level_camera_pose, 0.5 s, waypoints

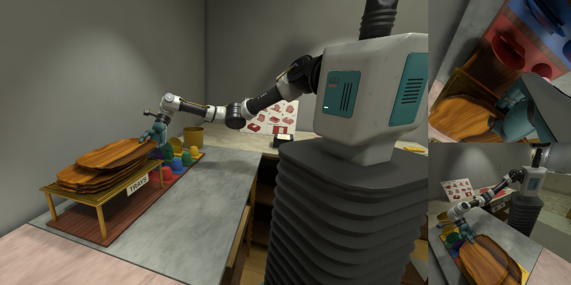R -287 280 754, -31 11 -94, 1 99 11, 0, tips 16 26 123, 20 41 122, 5 41 121, -12 49 120, -27 49 110. Base. Camera 445, 1 32 95, 100 -2 0
R428570438469511406501599511000t500500500i500500500m500500500r500500500l500500500 B500500500

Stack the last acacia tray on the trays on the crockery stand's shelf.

R429569438469510406501599511001t501522494i497480487m501489491
